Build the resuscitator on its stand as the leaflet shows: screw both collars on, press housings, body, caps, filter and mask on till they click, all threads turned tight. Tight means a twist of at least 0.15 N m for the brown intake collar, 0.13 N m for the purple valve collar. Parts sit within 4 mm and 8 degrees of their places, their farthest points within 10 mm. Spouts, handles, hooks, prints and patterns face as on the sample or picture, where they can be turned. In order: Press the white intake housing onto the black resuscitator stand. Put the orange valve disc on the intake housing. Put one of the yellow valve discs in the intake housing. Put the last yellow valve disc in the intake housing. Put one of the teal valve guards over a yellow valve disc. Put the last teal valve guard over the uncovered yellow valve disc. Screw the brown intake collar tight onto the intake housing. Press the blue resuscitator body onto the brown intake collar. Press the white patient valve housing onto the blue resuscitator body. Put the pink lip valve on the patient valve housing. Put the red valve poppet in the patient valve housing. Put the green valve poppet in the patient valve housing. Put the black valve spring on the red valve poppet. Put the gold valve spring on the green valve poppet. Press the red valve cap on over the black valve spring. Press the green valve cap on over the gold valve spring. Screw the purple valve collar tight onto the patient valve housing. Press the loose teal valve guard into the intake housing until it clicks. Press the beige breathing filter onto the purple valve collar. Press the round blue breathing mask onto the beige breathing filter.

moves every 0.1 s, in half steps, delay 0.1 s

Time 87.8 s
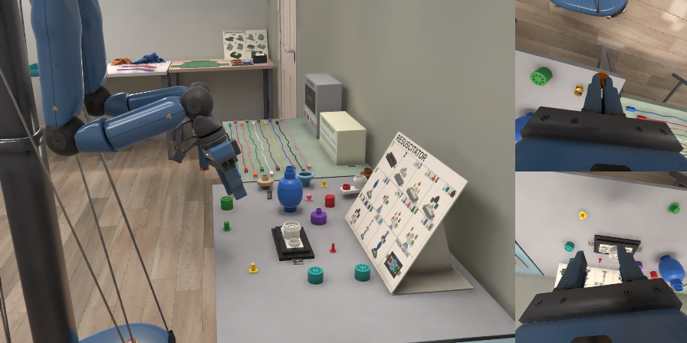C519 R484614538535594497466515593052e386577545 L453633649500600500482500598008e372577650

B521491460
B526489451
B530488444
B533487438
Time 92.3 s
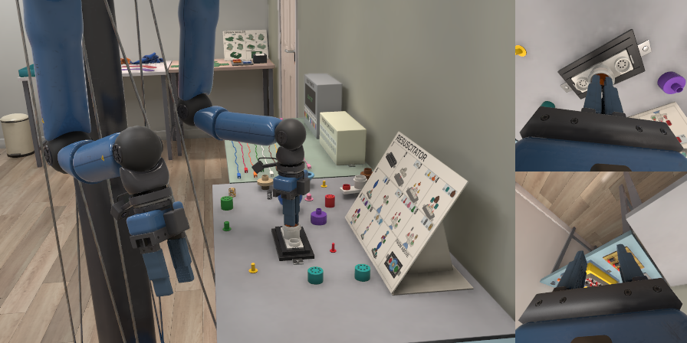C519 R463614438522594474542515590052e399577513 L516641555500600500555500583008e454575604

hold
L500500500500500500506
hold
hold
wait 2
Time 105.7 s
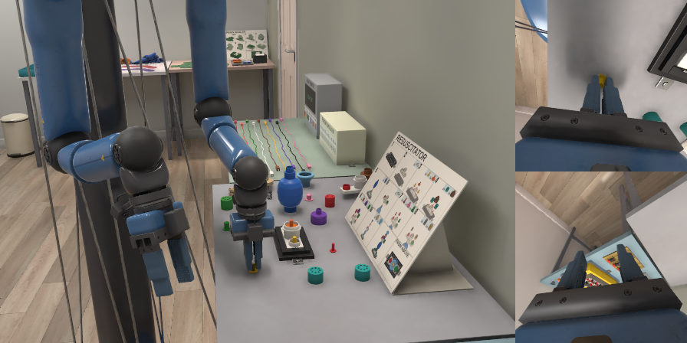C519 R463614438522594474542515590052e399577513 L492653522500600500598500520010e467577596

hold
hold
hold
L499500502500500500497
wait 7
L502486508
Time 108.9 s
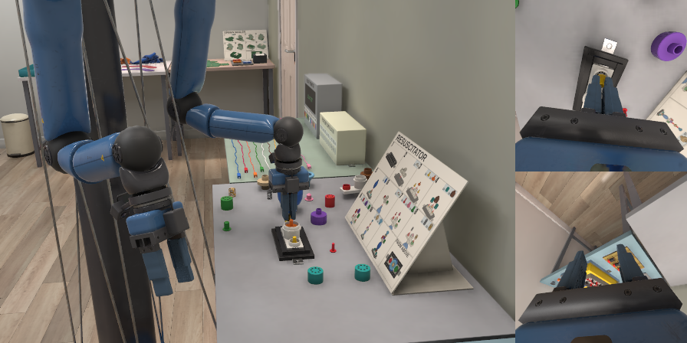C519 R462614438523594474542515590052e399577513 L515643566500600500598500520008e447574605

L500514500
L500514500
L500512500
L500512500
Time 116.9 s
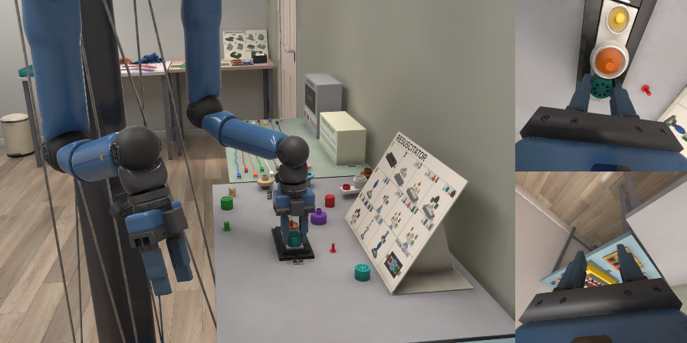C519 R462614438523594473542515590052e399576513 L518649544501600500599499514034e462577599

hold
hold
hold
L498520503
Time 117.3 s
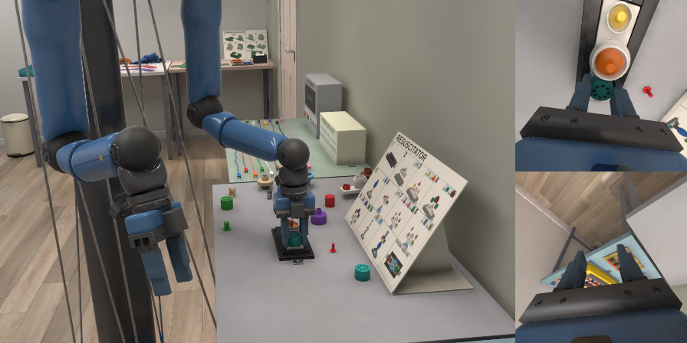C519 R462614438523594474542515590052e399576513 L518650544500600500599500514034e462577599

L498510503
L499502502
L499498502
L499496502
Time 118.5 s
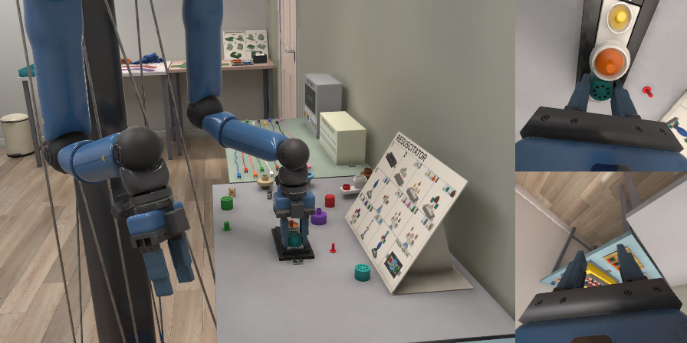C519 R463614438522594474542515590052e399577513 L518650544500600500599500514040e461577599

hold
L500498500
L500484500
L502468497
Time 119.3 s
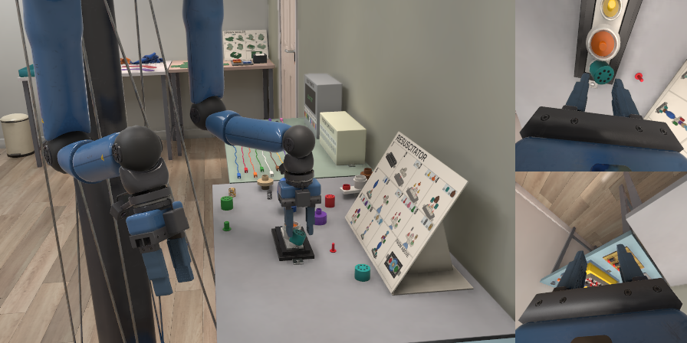C519 R462614438523594474542515590052e399577513 L522641540500600500599500515040e464577597

L576504433
L577506436500498500500
L574508437498498499500
L573510438498498499500
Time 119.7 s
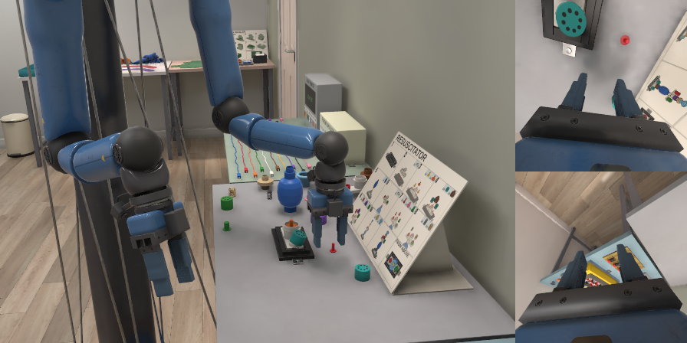C519 R463614438522594474542515590052e399577513 L539642525500600500599500517047e479576582

L563510446498496499500
L552510455
L536516469500498500500
L522518481500498500500
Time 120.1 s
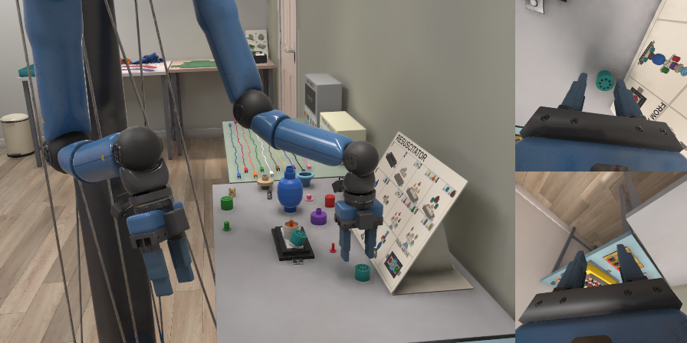C519 R463614438522594474542515590052e399577513 L552645514500600500598500519047e494569568

hold
L501500498
hold
hold
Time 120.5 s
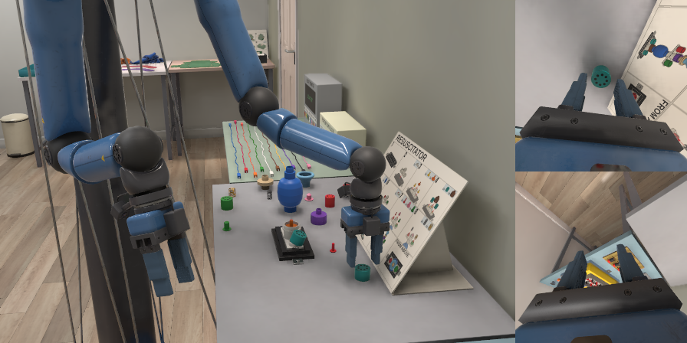C519 R463614438522594474542515590052e399577513 L554647512500600500598500520047e498567565

L499516502
L499530502
L500532500
L500528500
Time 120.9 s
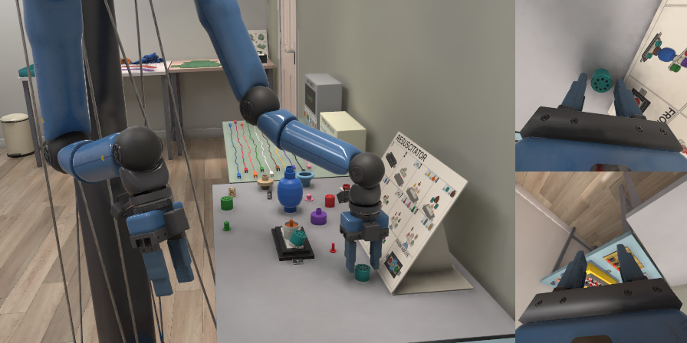C519 R463614438522594474542515590052e399577513 L554651512500600500598500520047e498567564

L500518500
L500506500
hold
L500500500
L500500500500498500460
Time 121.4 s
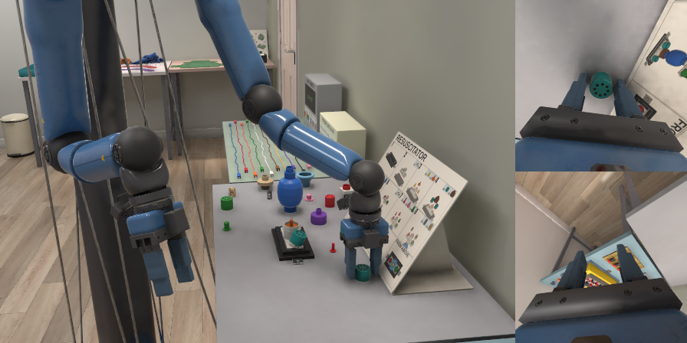C519 R463614438522594474542515590052e399577513 L554654512500600500598500520047e500566563

L500500500500498500460
L500500500500500500460
hold
L500498500500500500461
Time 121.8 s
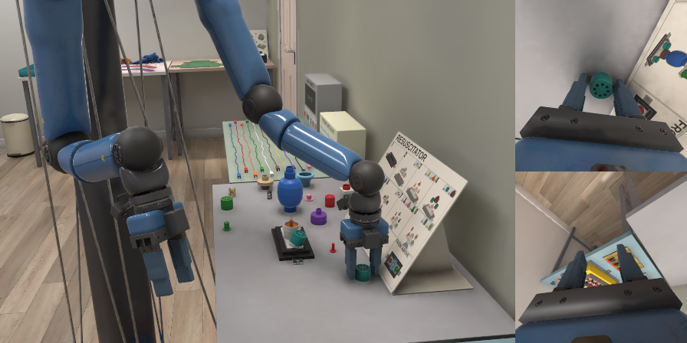C519 R463614438522594474542515590052e399577513 L554655512500600500598500520038e500565563

hold
hold
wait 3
L494486508
L488472518500502500500
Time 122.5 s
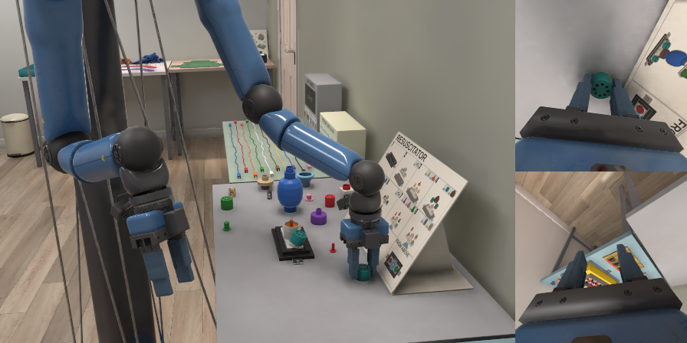C519 R463614438522594474542515590052e399577513 L554654512500600500598500520034e500565563

L477466538
L466464557500504500500
L455462573500504500500
L447462582500504500500
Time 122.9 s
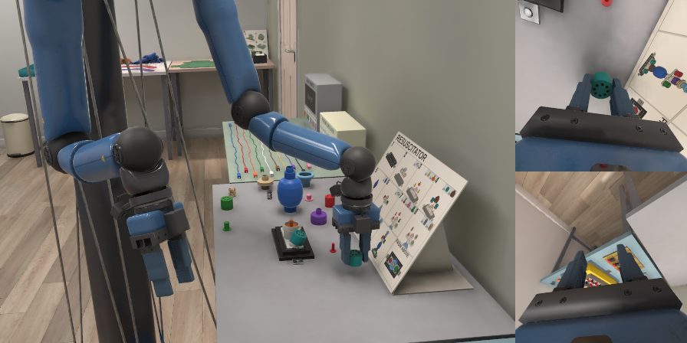C519 R463614438522594474542515590052e399577513 L549647520500600500598500518034e491572572

L444466586500504500500
L444468586502504501500
L445472588502504501500
L445476588503504499500
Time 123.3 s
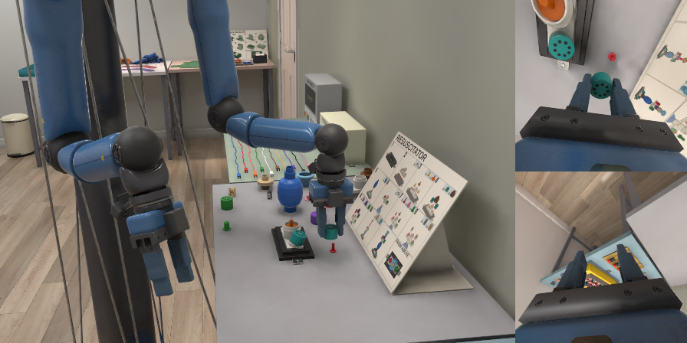C519 R463614438523594474542515590052e399577513 L537639538500600499599500515034e474577588

L443482587503504499500
L440488585502506501500
L442500572500506500500
L446510555500504500500
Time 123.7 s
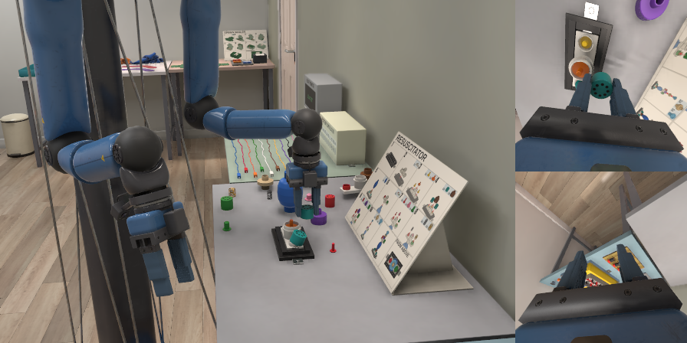C519 R463614438522594474542515590052e399577513 L525635558500600500599500512034e457576600

L461518532
L480522515502502501500
L494516506
hold
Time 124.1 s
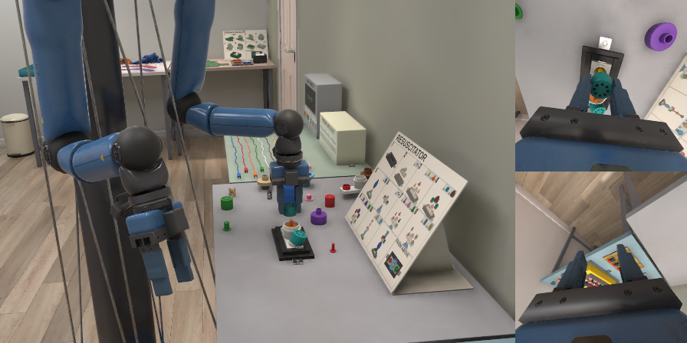C519 R462614438523594474542515590052e399577513 L516638566500600500600500509034e447574605

hold
hold
L498502499
L498508499
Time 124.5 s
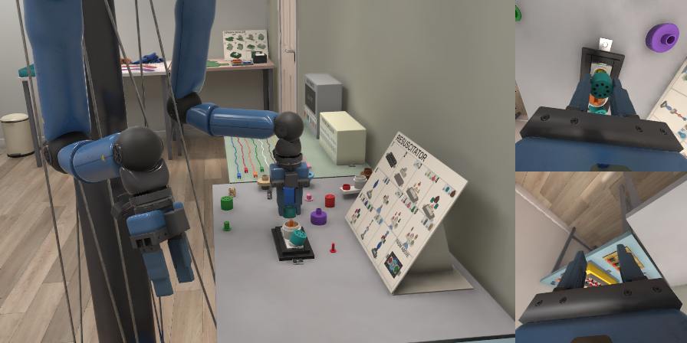C519 R463614438522594474542515590052e399577513 L516639566500600500600500509034e446574605

L498516499
L500522500
L500524500
L500524500
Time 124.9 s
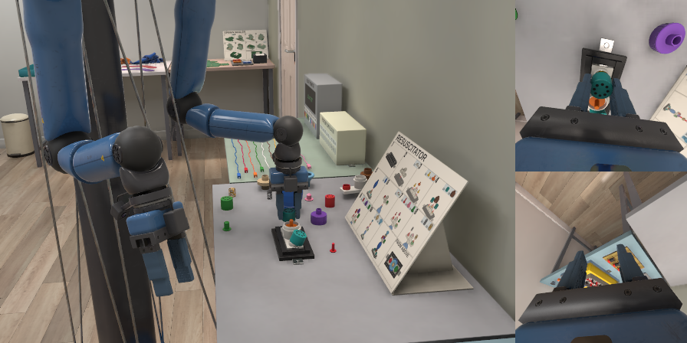C519 R463614438522594474542515590052e399577513 L515642566500600500600500509034e447574605

L500524500
L500524500
L500524500
L500524500
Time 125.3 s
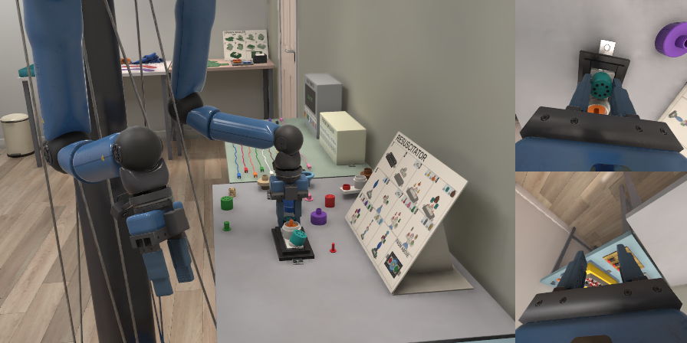C519 R463614438522594474542515590052e399577513 L515648566500600500600500509034e447574605

L499532502
L499542502
L499542502
L499542502
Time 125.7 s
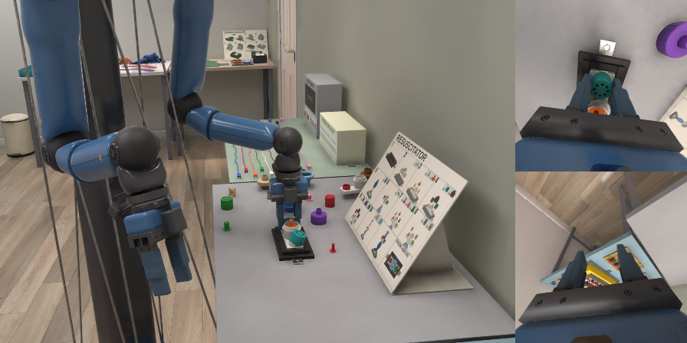C519 R462614438523594474542515590052e399576513 L516649566501600500600499509034e448574604

hold
hold
L499520502
L499508502
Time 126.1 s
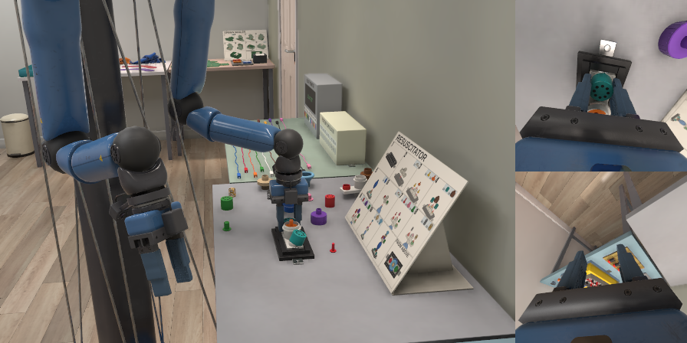C519 R462614438523594474542515590052e399576513 L516650566500600500600500509034e448574604

L499502502
L499496502
hold
hold
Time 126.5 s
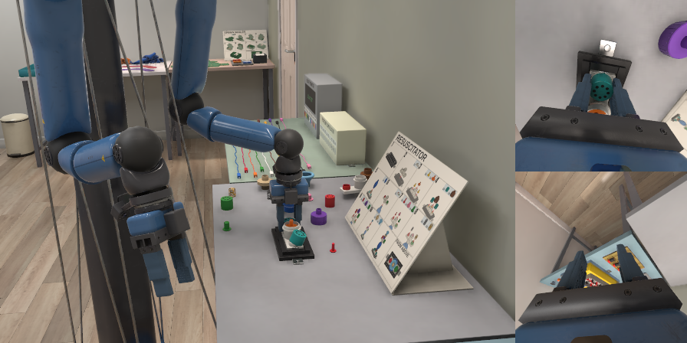C519 R463614438522594474542515590052e399577513 L516650566500600500600500509034e448574605

hold
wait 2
L499496502500500500510
L499496502500500500506
hold
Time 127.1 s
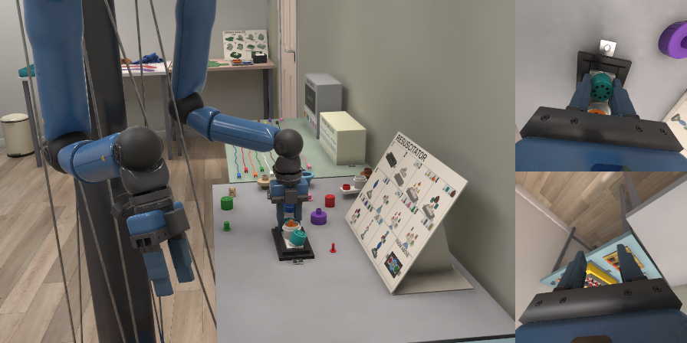C519 R463614438522594474542515590052e399577513 L516650566500600500600500509034e448574605

hold
hold
hold
L500490500
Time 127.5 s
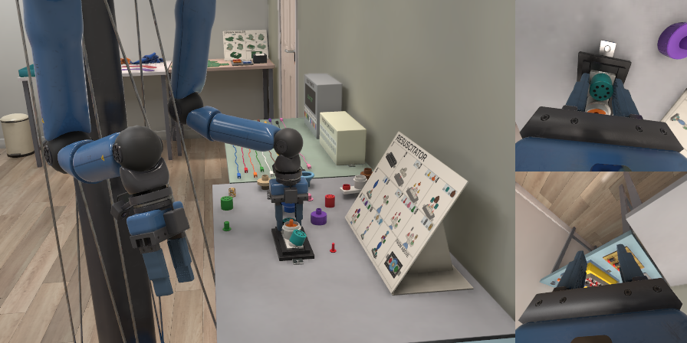C519 R463614438523594474542515590052e399576513 L515650566500600500600500509040e448574605

L500474500
L509462508500496500500
L523458523500488500500
L540464541502478501500
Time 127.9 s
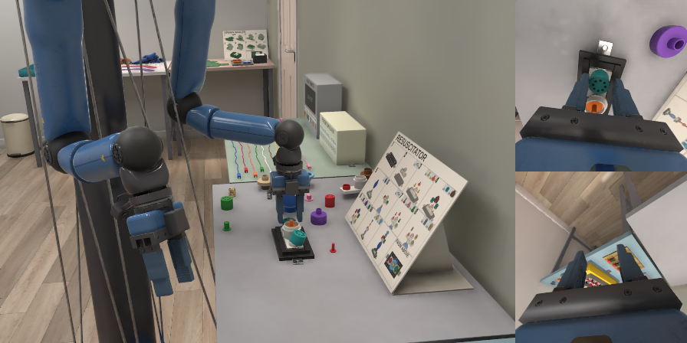C519 R463614438522594474542515590052e399577513 L517643567500600500599500512040e447574605

L554474556502470501500
L562478566502466501500
L563478571502464501500
L560478575500464500500
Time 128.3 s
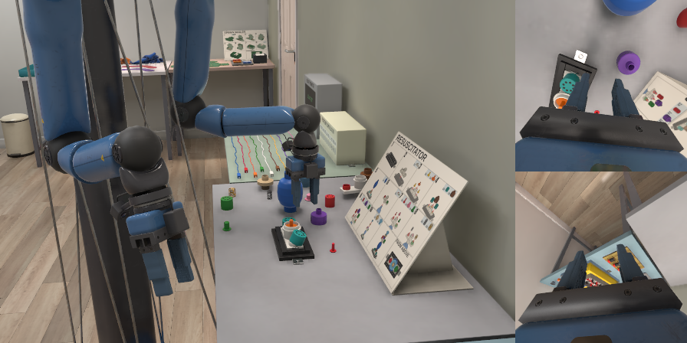C519 R463614438523594474542515590052e399577513 L529637580499600500594501534040e450575598

L559478574501464498500
L558478575503464499522
L558478575502464501500
L558478575500464500500
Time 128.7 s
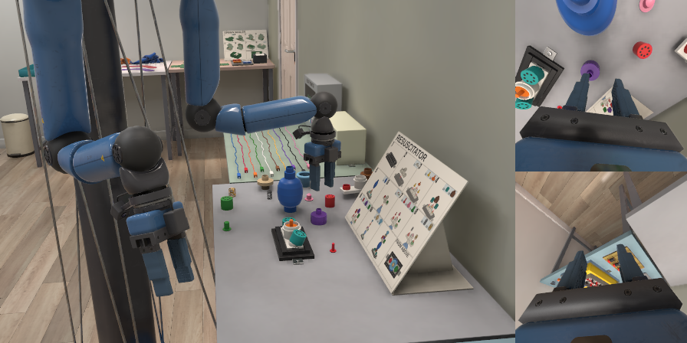C519 R463614438523594474542515590052e399577513 L542632597499600500581501559040e461577593

L558478575501464498500
L558478575503466499500
L556478574502466501500
L556478574501464498500
